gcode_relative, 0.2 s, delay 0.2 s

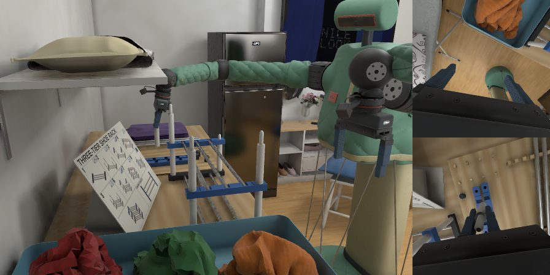R 873 -297 199, 25 -2 -97, -6 -100 1, 20. L 529 562 305, 0 0 -100, 13 -99 0, 110. Base. Camera 1061 1151 590, -27 -92 -30, -96 28 -1

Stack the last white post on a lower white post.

T1 G91 G1 X-38.6 Y21.9 Z15.0 A0.0 B0.0 C0.0 S1.3
